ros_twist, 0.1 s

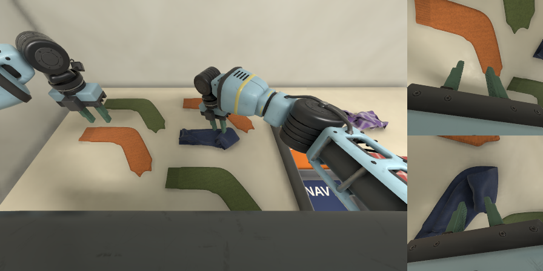R 555 -65 863, -19 -24 -95, -55 -78 31, 36. L 500 343 984, 1 0 -100, 1 -100 0, 43. Base. Head 0 54. Camera 166 0 1346, 59 0 -81, 0 -100 0

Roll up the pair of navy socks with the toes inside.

right_twist: {linear: {x: -0.020, y: -0.029, z: 0.060}, angular: {x: 0.47, y: -0.34, z: 0.00}}
right_gripper: {position: 0.038}
left_twist: {linear: {x: 0.000, y: 0.000, z: 0.000}, angular: {x: 0.00, y: 0.00, z: 0.00}}
left_gripper: {position: 0.043}
cmd_vel: {linear: {x: 0.000, y: 0.000}, angular: {z: 0.00}}
head: {pan: 0.00, tilt: 0.00}
